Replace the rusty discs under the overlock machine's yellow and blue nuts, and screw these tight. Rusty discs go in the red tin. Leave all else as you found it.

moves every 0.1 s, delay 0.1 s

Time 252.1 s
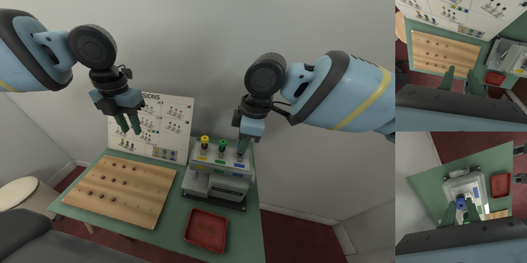C542 R536575318500600500463500407025e599529275 L452563325500600501597500477031e384515289 E513541

R500500500500546500500
R500500500500532500500
R500500500500521500500e499496500
R500500500500493500500
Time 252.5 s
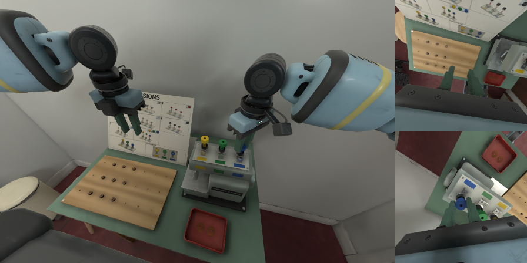C542 R536575318500600500414500449025e599529275 L452563325500600500597500477031e384515289 E513541

hold
hold
hold
hold
R500500500500500500516
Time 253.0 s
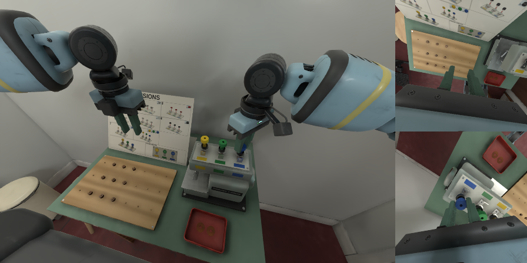C542 R536575318500600500417500444024e599528275 L452563325500600501597500477031e384515289 E513541

hold
hold
hold
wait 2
R500491500500499500510
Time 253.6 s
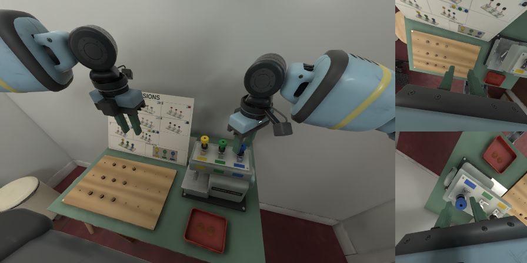C542 R536575318500600500417500444040e599528275 L452563325500600501597500477031e384515289 E513541

R501483499
R504479493
R510479486
R518482476
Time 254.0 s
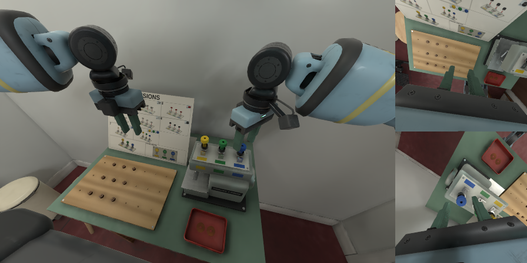C542 R537569317500600500418500443050e599526274 L452563325500600500597500477031e385515289 E513541

R524487467
R527489463
R527490462
R526491463e529495472
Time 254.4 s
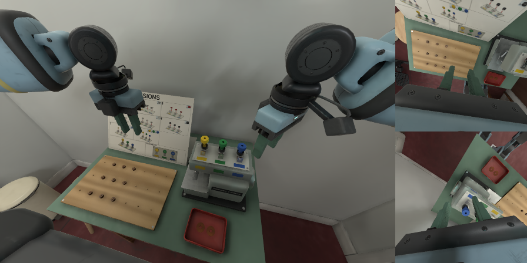C542 R546563304500600500418500443050e611524266 L452563325500600500597500477031e384515289 E513541

R524492466
R518493474
R512495483
R506498492
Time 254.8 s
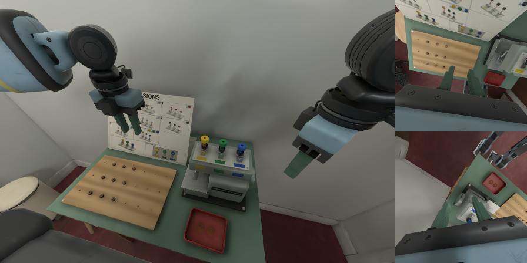C542 R556559290500600500418500443050e622522255 L452563325500600501597500477031e384515289 E513541

hold
R500500500
hold
hold
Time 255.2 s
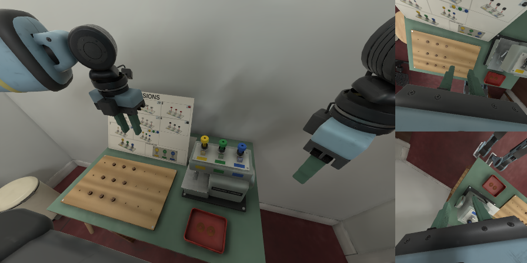C542 R558558288500600500418500443050e624522253 L452563325500600501597500477031e384515289 E513541

hold
hold
hold
hold
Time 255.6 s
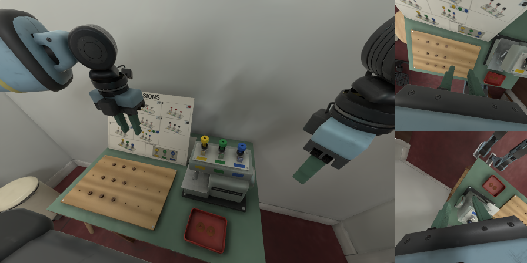C542 R558558288500600500418500443050e624522253 L452563325500600501597500477031e384515289 E513541

hold
hold
hold
hold
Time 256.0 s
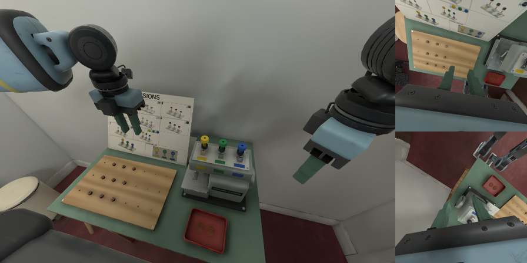C542 R558558288500600500418500443050e624522253 L452563325500600501597500477031e384515289 E513541

done
